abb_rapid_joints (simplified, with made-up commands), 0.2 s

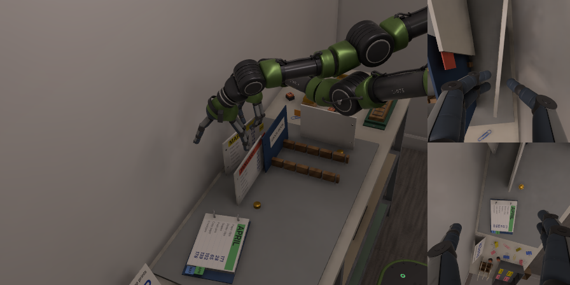R joints -42 71 22 -19 -50 -150, 696 298 315, 8 7 -99, -94 -33 -10, 126, tips 0 -75 145, 12 74 147, -12 74 146. L joints -24 51 36 -22 -50 -163, 760 -8 151, 4 20 -98, 98 -19 -1, 26, tips 0 22 145, 12 -21 146, -12 -21 147. Torso joints 738. Base. Camera 97 1275 1243, 42 -65 -63, -88 -47 -10
T_ROB_R: MoveAbsJ [-42.2,71.0,21.6,-18.9,-49.9,-150.0], v10, fine, tool0;
T_ROB_R: g_MoveTo 126.1;
T_ROB_R: Set_thumb [0.0,-75.0,145.4];
T_ROB_R: Set_index [11.5,73.7,146.5];
T_ROB_R: Set_middle [-11.5,74.3,146.5];
T_ROB_L: MoveAbsJ [-23.6,50.6,35.9,-22.3,-50.4,-163.3], v10, fine, tool0;
T_ROB_L: g_MoveTo 26.1;
T_ROB_L: Set_thumb [0.0,22.3,145.3];
T_ROB_L: Set_index [11.5,-21.1,146.3];
T_ROB_L: Set_middle [-11.5,-20.7,146.7];
Set_torso [737.7];
Set_base [0.0,0.0,0.0];

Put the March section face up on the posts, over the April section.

T_ROB_R: Set_thumb [0.0,-74.8,145.3];
T_ROB_R: Set_index [11.5,74.0,146.4];
T_ROB_L: MoveAbsJ [-23.5,50.8,34.8,-22.5,-49.4,-162.9], v30, fine, tool0;
T_ROB_L: g_MoveTo 26.2;
T_ROB_L: Set_thumb [0.0,22.4,145.3];
T_ROB_L: Set_index [11.5,-21.2,146.2];
T_ROB_L: Set_middle [-11.5,-20.8,146.7];
Set_base [0.1,-0.2,0.0];
